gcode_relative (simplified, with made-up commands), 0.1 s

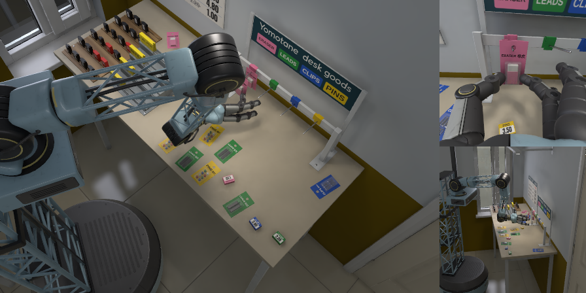R 741 151 967, 94 34 -10, 34 -94 0, 28, tips 0 -27 176, 30 95 176, 0 24 178, -30 95 176. Base. Camera 303 -620 2087, 23 45 -86, 92 -39 4

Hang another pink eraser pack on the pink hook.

G91 G1 X7.3 Y2.5 Z-1.3 A0.0 B0.0 C0.0 S13.3
